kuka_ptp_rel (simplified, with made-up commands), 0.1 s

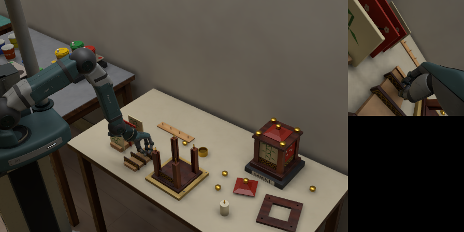R joints -84 65 107 -31 -22, 116 523 33, 23 4 -97, -19 98 0, 3, tips 15 37 125, 24 54 126, 6 55 125. Torso joints 753. Base. Camera 1491 -230 1361, -67 45 -59, 60 80 -7

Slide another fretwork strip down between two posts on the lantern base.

GRIP(0.0)
